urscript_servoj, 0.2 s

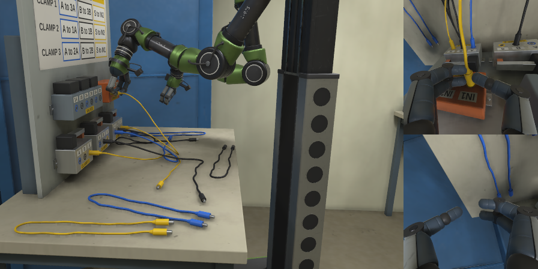R joints 30 -19 123 -39 -80 -87, 351 -452 132, 35 -17 -92, 43 90 0, 26, tips 0 -22 129, 12 21 130, -12 21 130. L joints -40 27 85 -33 -102 -82, 563 -135 218, 16 -30 -94, 49 85 -19, 7, tips 0 10 127, 12 -13 131, -12 -14 131. Torso joints 770. Base. Camera 513 1215 405, -19 -95 -25, -98 20 1
servoj([0.5296, -0.3299, 2.1403, -0.6734, -1.3974, -1.5269]) # right
rq_move(202) # right
set_thumb([0.000, -0.022, 0.129]) # right
set_index([0.012, 0.021, 0.130]) # right
set_middle([-0.012, 0.021, 0.130]) # right
servoj([-0.7028, 0.4796, 1.4838, -0.5673, -1.7728, -1.4287]) # left
rq_move(242) # left
set_thumb([0.000, 0.010, 0.127]) # left
set_index([0.012, -0.013, 0.131]) # left
set_middle([-0.012, -0.014, 0.131]) # left
set_torso([0.770])
set_base([0.000, 0.000, 0.0000])

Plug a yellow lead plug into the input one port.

servoj([-0.7023, 0.4775, 1.4862, -0.5664, -1.7746, -1.4288]) # left
rq_move(209) # left
set_thumb([0.000, 0.022, 0.130]) # left
set_index([0.012, -0.019, 0.131]) # left
set_middle([-0.012, -0.020, 0.130]) # left
